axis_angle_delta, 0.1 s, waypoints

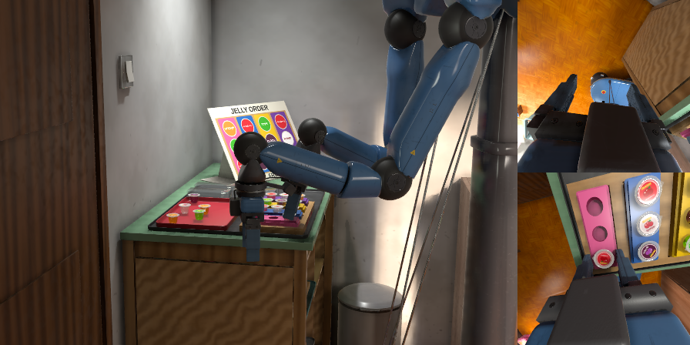R 411 -88 58, 23 -6 -97, -27 -96 0, 45. L 546 224 58, 0 0 -100, 0 -100 0, 94. Base. Camera 680 1712 524, -10 -98 -19, -99 10 1

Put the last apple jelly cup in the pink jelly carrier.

right position: 0.2 -0.1 1.3; rotation: -0.91 0.31 0.27 0.1
left position: 0.0 0.0 0.0
base: 0.0 0.0 0.0
